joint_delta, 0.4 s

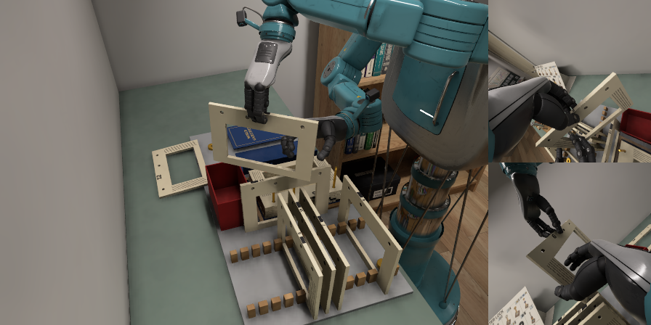R joints 38 3 -72 98 -49 -60 162, 490 137 263, 57 82 -1, 82 -57 4, 45, tips 15 17 125, 24 77 126, 6 77 125. L joints 109 6 -97 68 71 -106 110, 571 94 346, 0 0 -100, -58 -81 0, 3, tips 15 -37 124, 24 -55 125, 6 -55 125. Torso joints 400. Base. Camera 756 698 748, -18 -75 -64, -96 28 -5

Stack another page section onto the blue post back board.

R501495501491498501501485t500511500i500490500m500491500 L500500500500500500500497t501482494i498508497m499509496
